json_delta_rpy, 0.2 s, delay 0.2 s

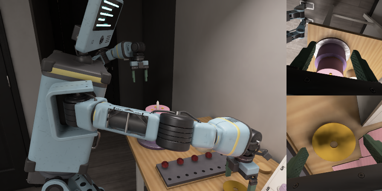R 586 -437 905, 0 1 -100, -7 -100 -1, 110. L 403 287 1155, 0 -16 -99, 100 0 0, 70. Base. Camera 72 -913 1478, 27 91 -33, 96 -29 -1

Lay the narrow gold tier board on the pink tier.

{"right": {"position": {"x": -0.8, "y": 2.6, "z": -10.2}}}
